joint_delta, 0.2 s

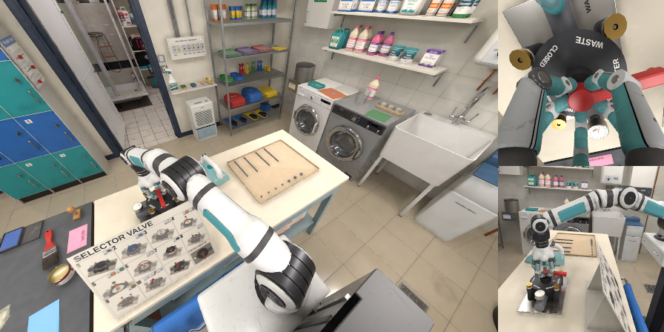R joints -20 64 49 -2 71 -88, 726 235 126, -5 -5 -100, -32 95 -3, 27, tips 0 -22 144, 21 -8 144, 12 18 144, -12 16 143, -20 -7 143. Torso joints 767. Base. Head -33 44. Camera 9 143 856, 59 -39 -70, -55 -83 0

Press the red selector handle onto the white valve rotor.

R500507500500496501485t498524483i470522474m492466477r516469473l531510478 T499
